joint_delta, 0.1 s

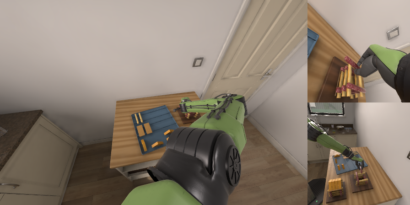R joints -40 70 82 -51 94, 249 -712 122, -18 -42 -89, 56 -79 26, 2, tips 15 34 125, 16 60 125, 7 44 67, -10 42 59. Torso joints 916. Base. Head -52 46. Camera 99 -64 792, 43 -55 -72, -79 -61 0

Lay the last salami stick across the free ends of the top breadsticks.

R441544442629508498t500506498i501495498m500500500r500500500
